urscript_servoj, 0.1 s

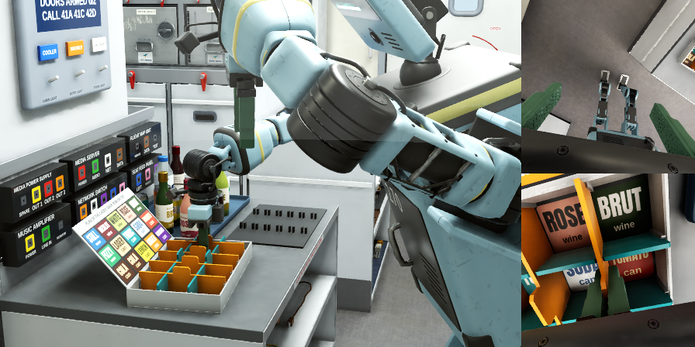R joints 95 68 -91 99 -98 75 48, 457 -419 37, -1 0 -100, -27 -96 0, 3. L joints 135 35 -72 101 118 -115 76, 400 163 435, 0 0 -100, 0 -100 0, 110. Torso joints 453. Base. Camera 471 1219 639, -9 -97 -25, -100 9 0
servoj([1.6536, 1.1946, -1.5896, 1.7292, -1.7131, 1.3168, 0.8308]) # right
rq_move(247) # right
servoj([2.3577, 0.6106, -1.2555, 1.7617, 2.0605, -2.0153, 1.3240]) # left
rq_move(0) # left
set_torso([0.453])
set_base([0.000, 0.000, 0.0000])

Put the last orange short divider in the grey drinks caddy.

servoj([1.6436, 1.1913, -1.5927, 1.7269, -1.7252, 1.3033, 0.8350]) # right
rq_move(254) # right
servoj([2.3574, 0.6092, -1.2562, 1.7595, 2.0594, -2.0155, 1.3229]) # left
set_base([0.000, 0.000, -0.0001])
